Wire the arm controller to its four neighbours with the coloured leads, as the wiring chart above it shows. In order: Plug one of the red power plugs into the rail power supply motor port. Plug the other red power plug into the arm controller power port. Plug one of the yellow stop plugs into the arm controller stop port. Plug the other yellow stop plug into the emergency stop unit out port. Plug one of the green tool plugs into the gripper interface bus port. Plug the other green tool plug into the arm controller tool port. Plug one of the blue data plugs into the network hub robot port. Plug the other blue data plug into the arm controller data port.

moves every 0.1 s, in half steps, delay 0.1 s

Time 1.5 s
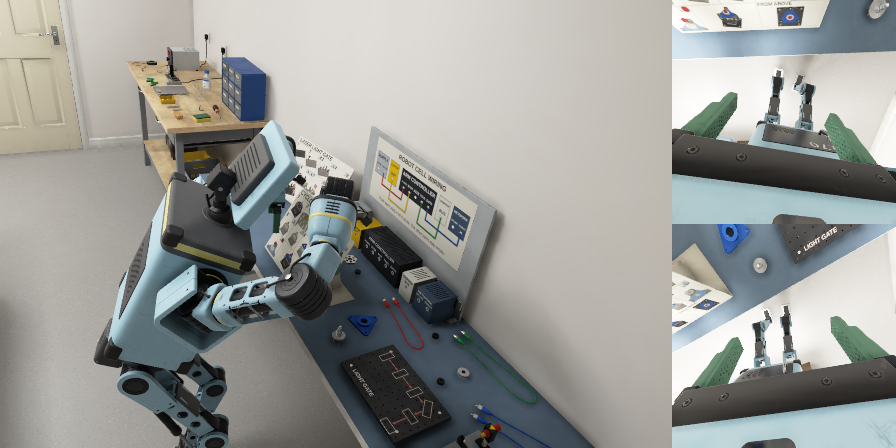C531 R520697521500600501522501402110e504668449 L475709582500600500522500402110e464672656

hold
R498492500e518516506 L498492500e508502498
R496474501500500498500e541536517 L498476499500500498500e515500494
R498458500e543530523 L498460499e517490492
R500452498500500498500e518494516 L498452500501500498500e510478491
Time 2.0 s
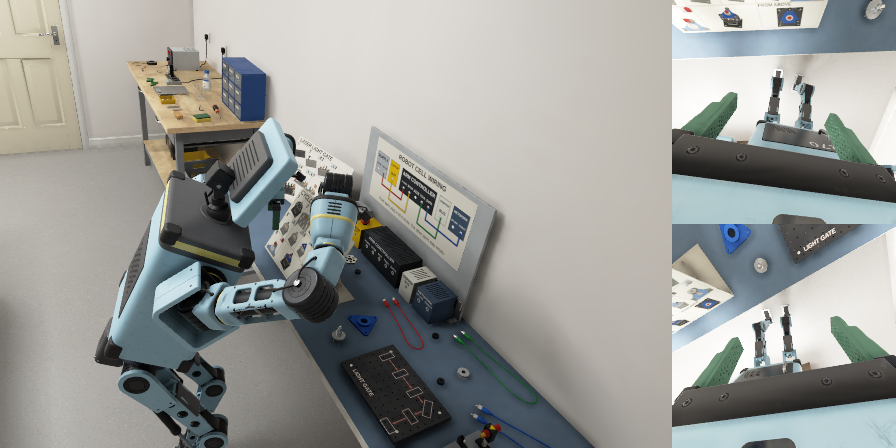C531 R519693521501600501522501402110e508672451 L474705582501600500522500402110e466673656

R498452499e495466505 L498452500e502472491
R500466500e490466502 L500466500500500502500e502482493
R504488501501500504500e494480501 L504486501499500504500e505498497
R507504502 L506500501e508508498
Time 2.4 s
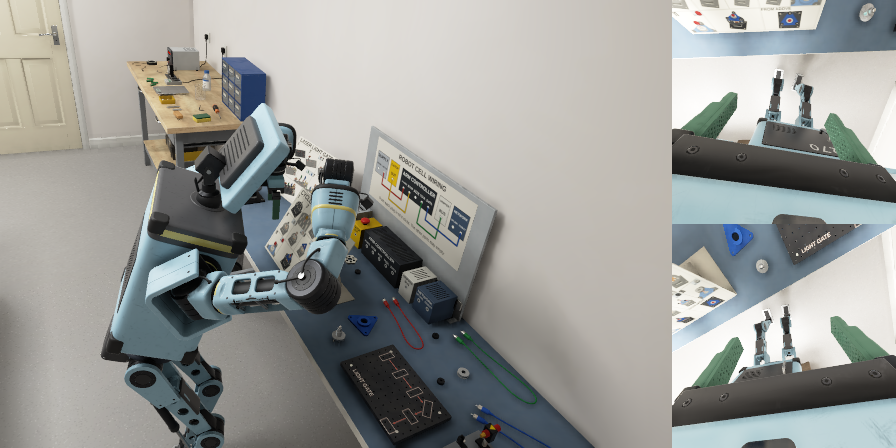C531 R519684521502600501522500402110e509667453 L474696582501600500522500402110e467668654

R506510501499500502500
hold
hold
hold
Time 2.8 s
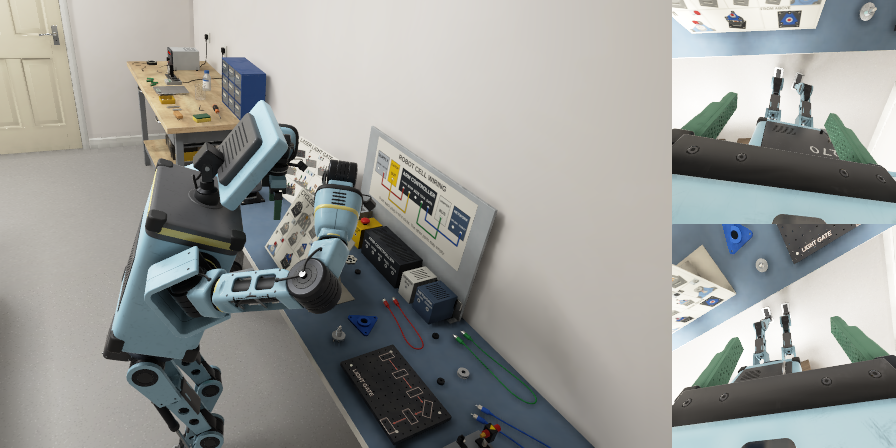C531 R520686521500600500522500402110e509667453 L475697582500600500522500402110e468669654

hold
R499500502502500501500
R496500507505502503500
R493502512505502505500 L500500500
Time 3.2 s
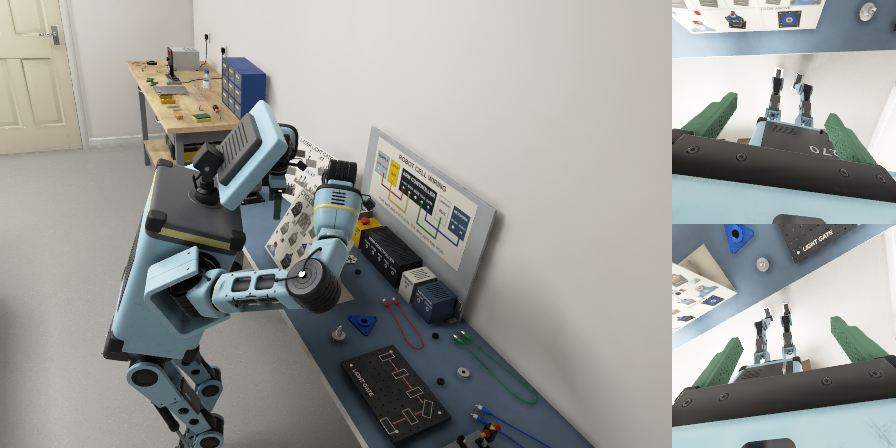C531 R520685521499600502522502402110e509667453 L475696582500600500522500402110e468669654

R490504517508502506500
R487506522512502507500e500500498
R483506525515502511500e498502492
R478504530515504513500e499502494
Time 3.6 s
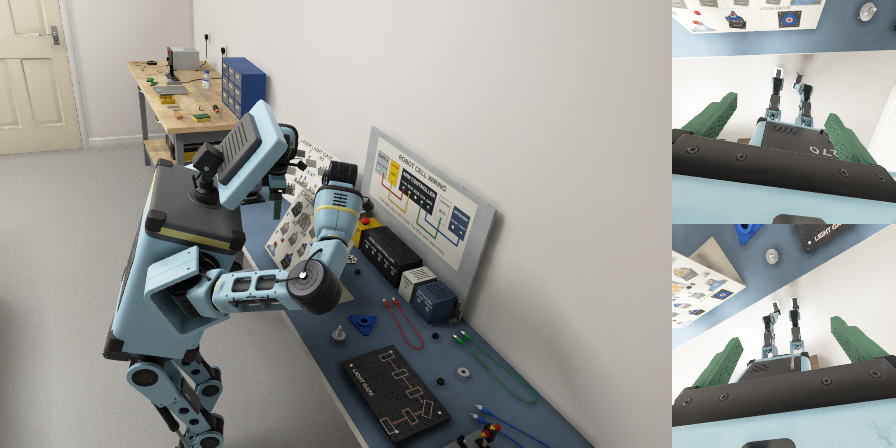C531 R517686525494599508520509402110e509667453 L475696582500600500522500402110e468669654

R476506535518504516500e501506496
R473502540521506518500e499502496
R469500542522508521500e501506496
R466496545523508525500e501508494
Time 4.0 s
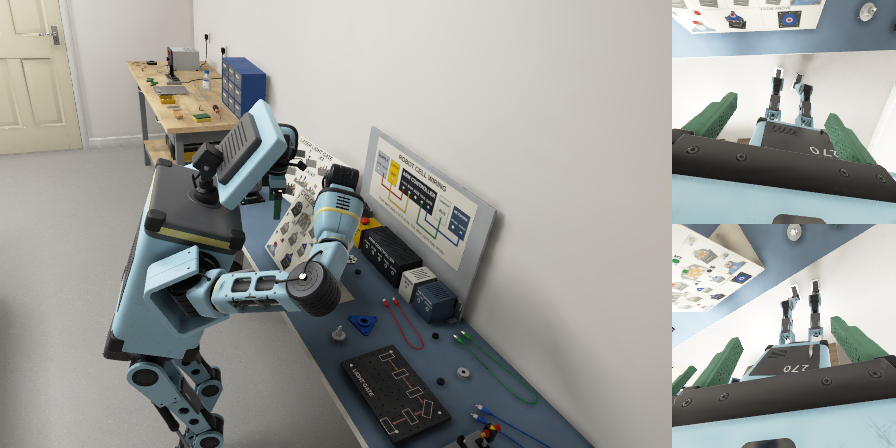C531 R511687533482596522514525404110e509668452 L475697582500600500522500402110e468669654

R464490548526510529500e500508492
R465486550526514531500e500508492
R463480552527516535500e502508491
R466474554527518537500e502508491
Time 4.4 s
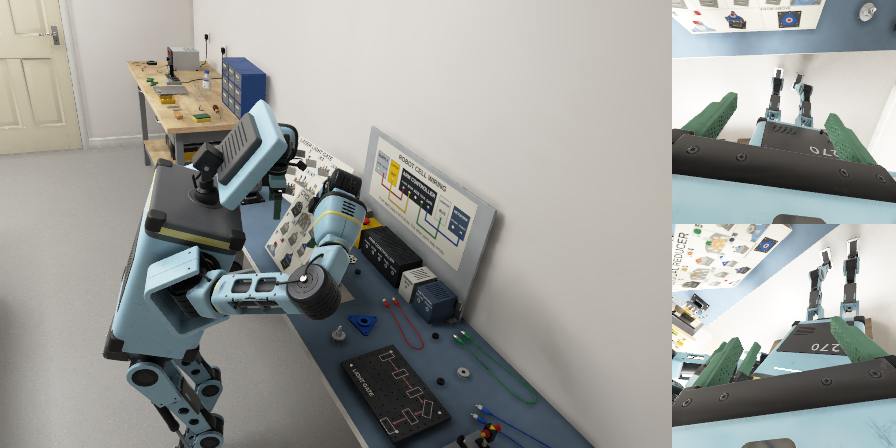C531 R504685543465584541498543410110e509669451 L475696582500600500522500402110e468669654

R470466553528522540500e502510489
R474460554527524545500e502510489
R480452552526526549500e500508492
R490446552525530554500e500508490
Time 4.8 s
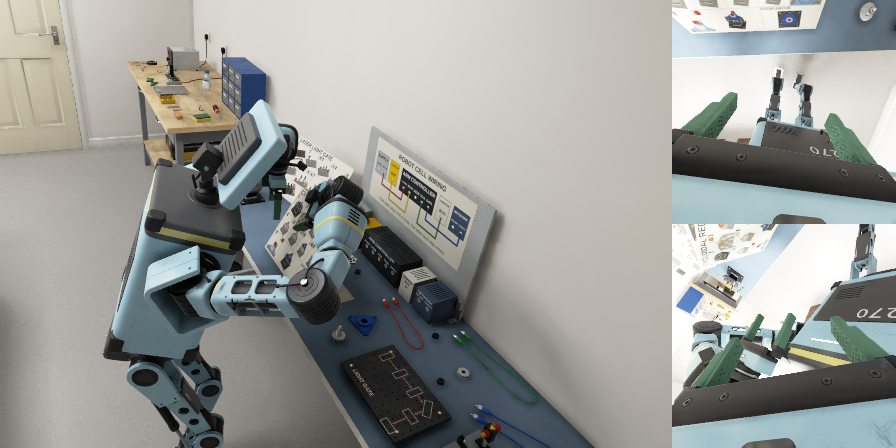C531 R497677555451560563468555422110e509671449 L475696582500600500522500402110e468669654

R502444549524532556500e499510488
R515442546522534558500e499510488
R526440541521536561500e500510490
R542446537519538563500e500510492
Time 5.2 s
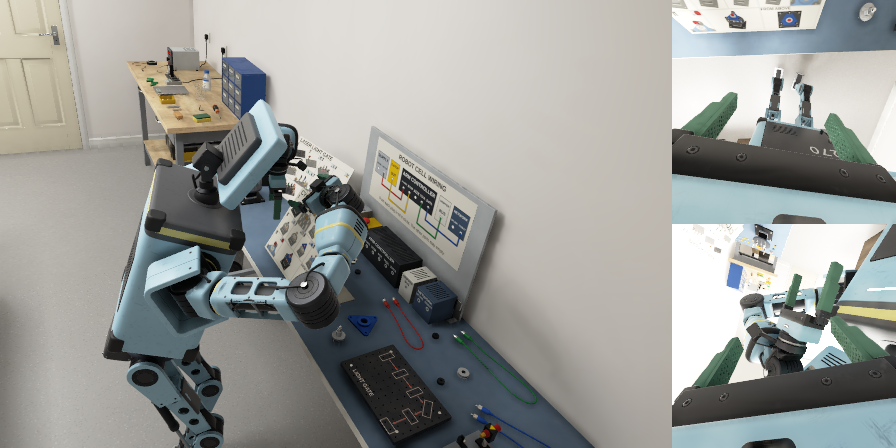C531 R499664565450527583430544444110e509672448 L475696582500600500522500402110e468669654

R559454531518540566500e499512488
R572460526517542568500e499512488
R585476518513542569500e499512488
R597486509509544572500
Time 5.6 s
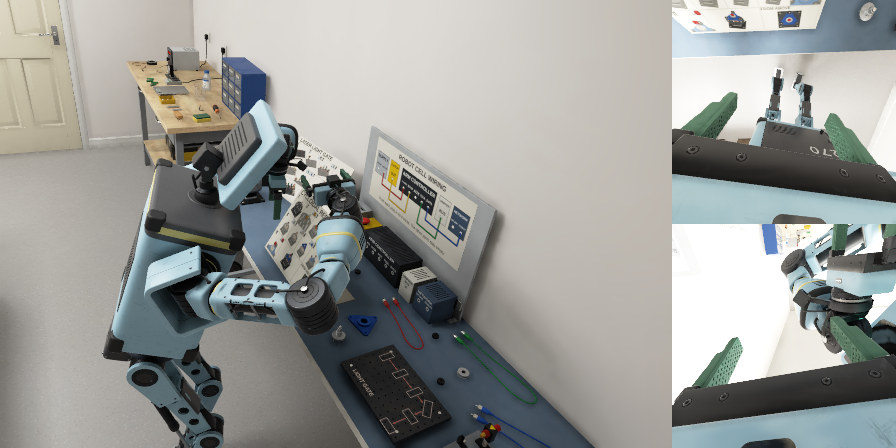C531 R512655572472496596404506472110e509674446 L475697582500600500522500402110e468669654

R605500501507546572500
R610516494506548575500
R607524484506548575500
R604528473507550579500e494496491
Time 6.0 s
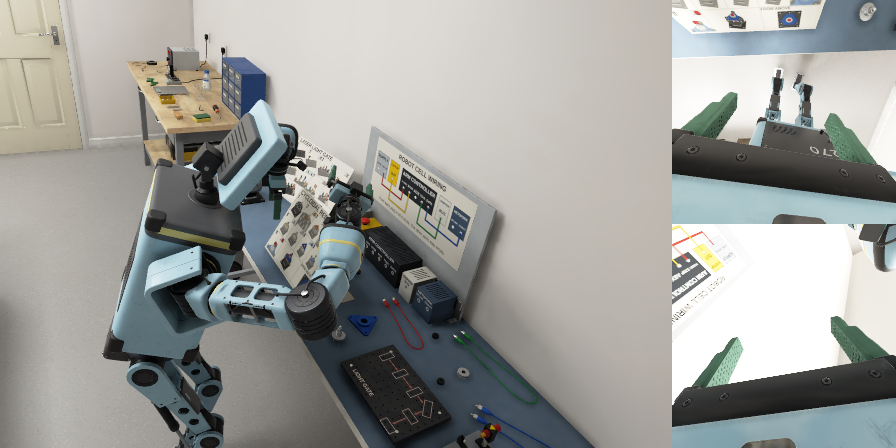C531 R535657572511487599412453504110e509677444 L475696582500600500522500402110e468669654

R598526462507550581500e492490492
R588524454510548584500
R572522448512548582500
R558524441514548581500
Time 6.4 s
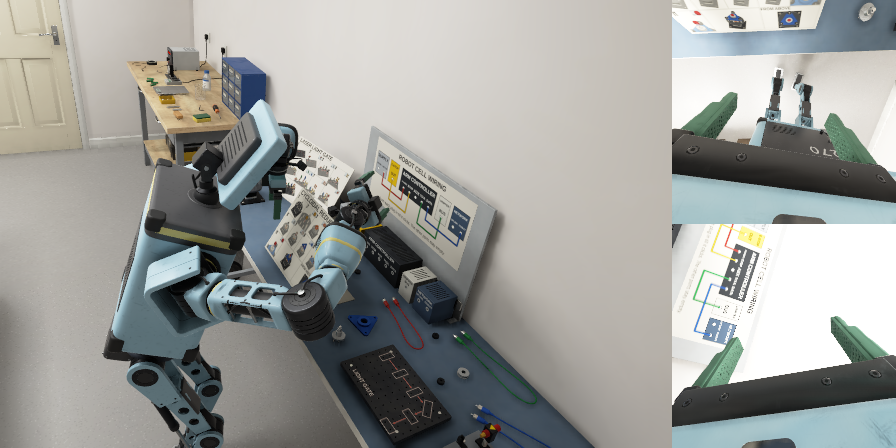C531 R555663563549501587460411523110e507675442 L475696582500600500522500402110e468669654

R543526438513548579500e480464495
R526532436513546577500e481464496
R513540435512548575500e483470496
R504554433509548572500e487480497
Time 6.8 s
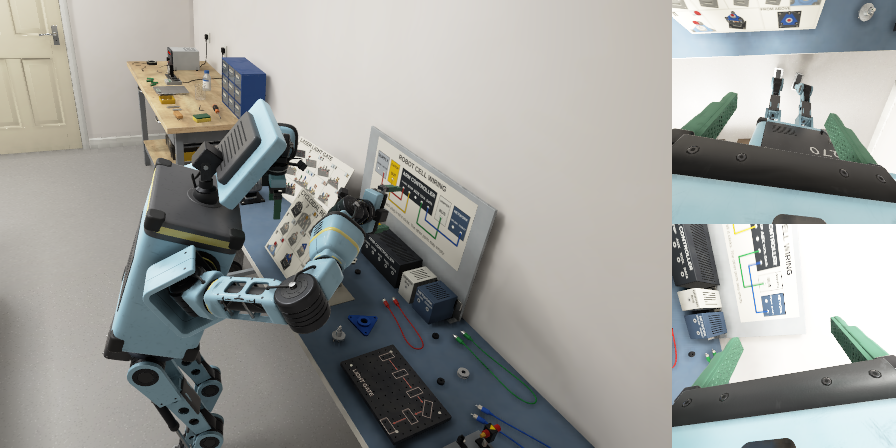C531 R563669550568529567524404517110e503668440 L475697582500600500522500402110e468669654

R492552434506548568500e486480495
R482558434503546565500e491486498
R472560437501544564500
R467556440498542560500
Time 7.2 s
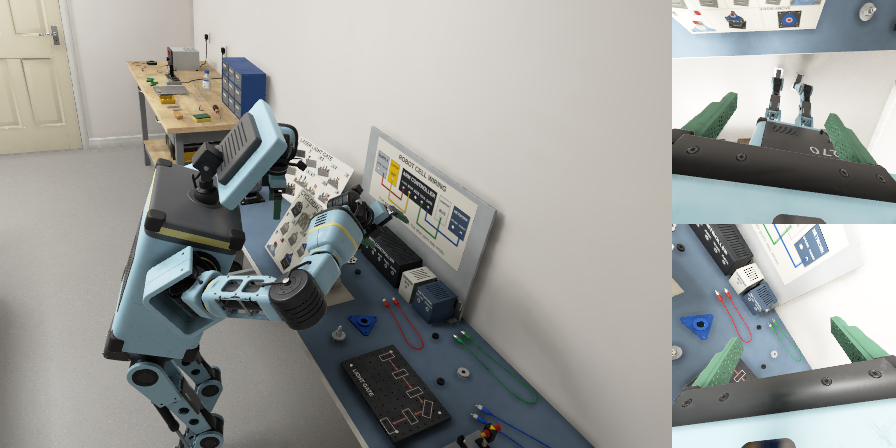C531 R560681535565561545570429496110e501665439 L475696582500600500522500402110e468669654

R462554443495540557500
R456546447492536551500
R451538452491532547500
R450530455490530544500
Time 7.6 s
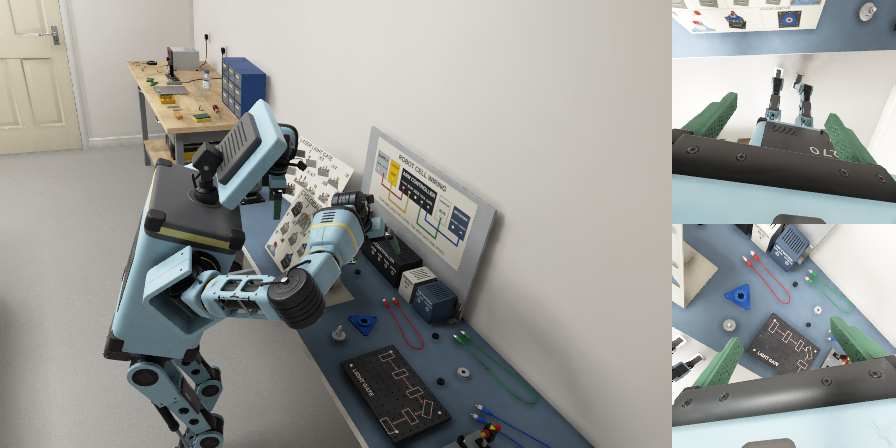C531 R551692523545585526589461475110e500664439 L475696582500600500522500402110e468669654

R451524458489528540500
R454518462490524535500
R457512465489520531500
R459508469488518528500
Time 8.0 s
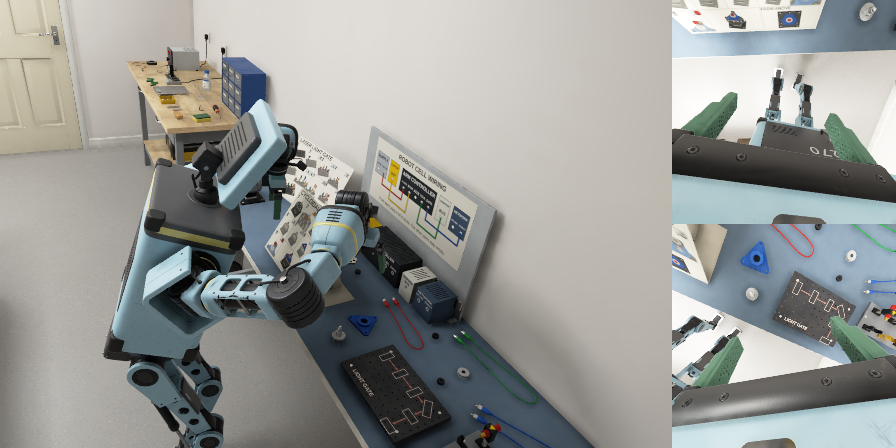C531 R541697514523597513590484459110e500664438 L475696582500600500522500402110e468669654

R463504474490516525500
R468502479491514521500
R473500482492510516500
R478500485493506514500
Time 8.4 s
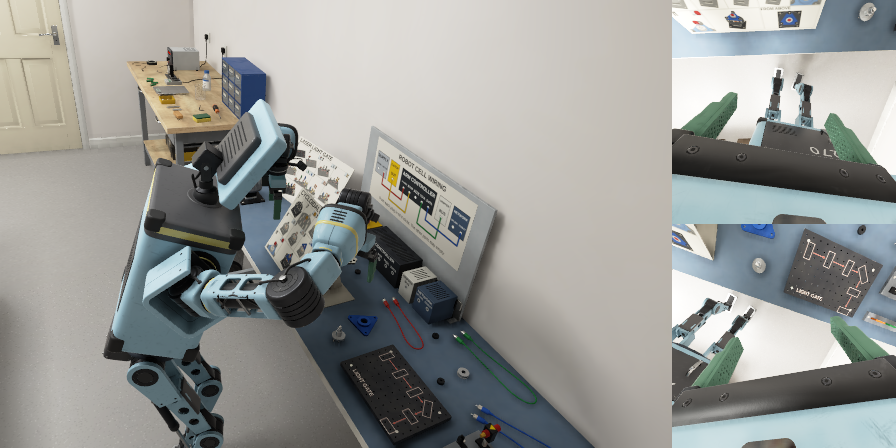C531 R533698509507600503586496450110e499663438 L475696582500600500522500402110e468669654

R485498487497506511500
R490498492498504507500
R495500497
hold
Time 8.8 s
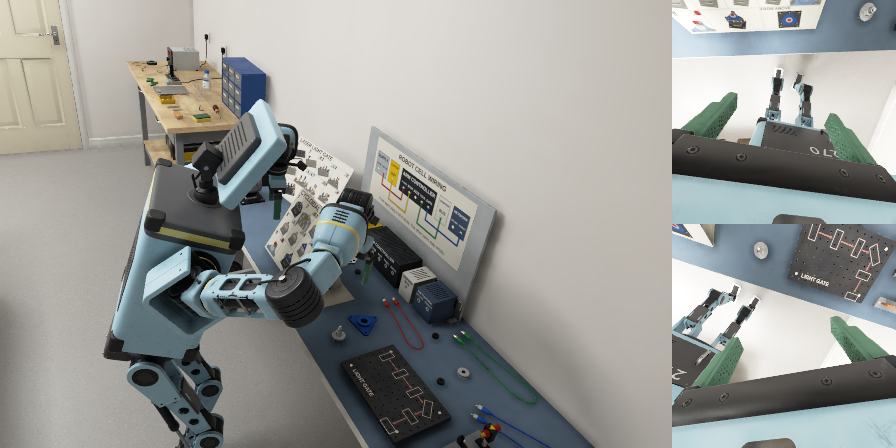C531 R530697507500600500585500447110e499663438 L475696582500600500522500402110e468669654

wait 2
L501500498
L503500497498500499500
L509502494495502497500
L516504488493504496500
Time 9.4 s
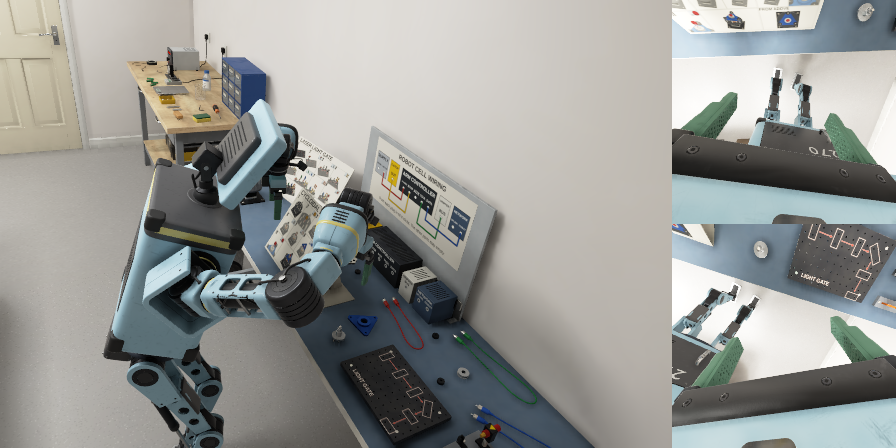C531 R530697507500600500585500447110e499663438 L475696582501600499522499402110e468669654

L522504482490504492500e499500502
L530502478487504489500e495498505
L536502477486506485500e497500505
L541500474484508483500e497502505
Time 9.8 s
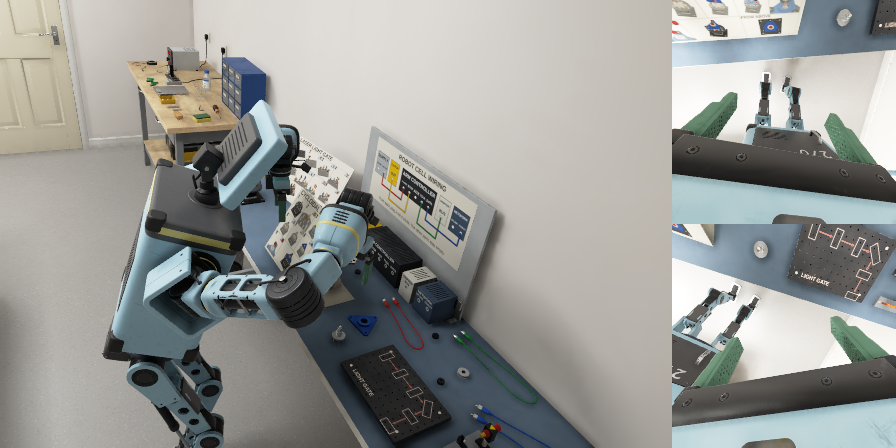C531 R530698507500600500585500447110e499664438 L481697578507599491518489402110e468670654

L549498472481510480500e498504507
R500500500 L556496470480512476500e498506509
L564492468481514472500e498506509
L569486469480514468500e496506509
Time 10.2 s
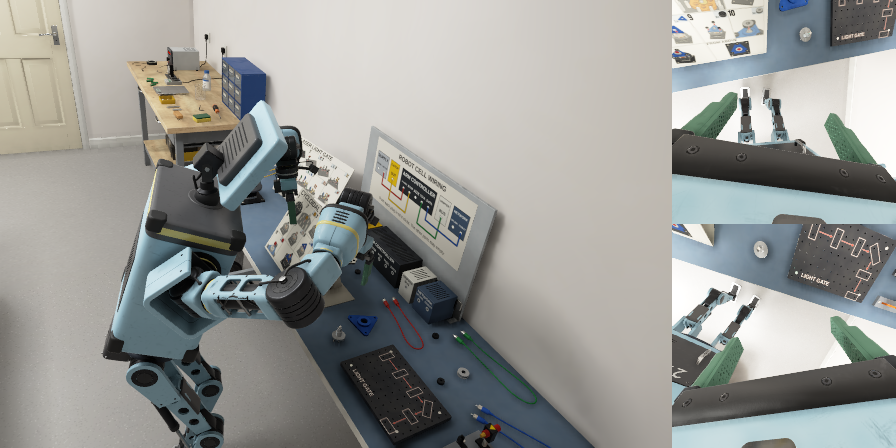C531 R530697507500600500585500447110e499664438 L492697572521595476508474404110e467671656

Re500498500 L573482470480516462500e496510509
L575476471483518457500e496510509
R500500500 L580468472484522452500e494508510
L583466476485524448500e493514514
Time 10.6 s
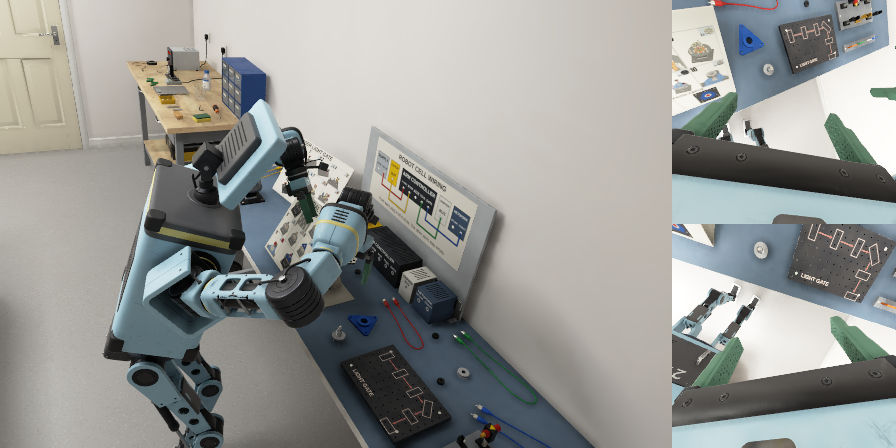C531 R530697507500600500585500447110e499663438 L508692565542581460486463408110e467672657

L580456481490524443500e493510512
L574450484496524439500e493508512
L571444487498526435500e493510512
L561440489501526430500e493516514
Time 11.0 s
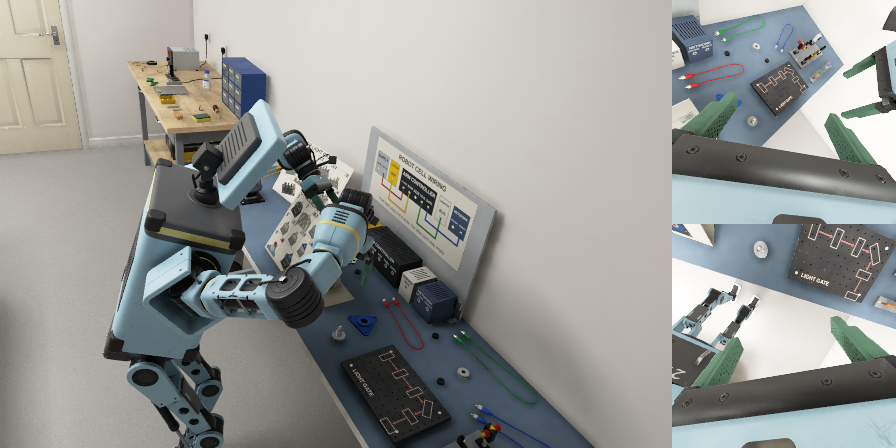C531 R530698507500600500585500447110e499664438 L525683561563556446455470416110e465674659

L551436492506528424500e493514512
L541434490512528421500e493512512
L526434489517528420500e496514509
L511438487521528417500e496514509
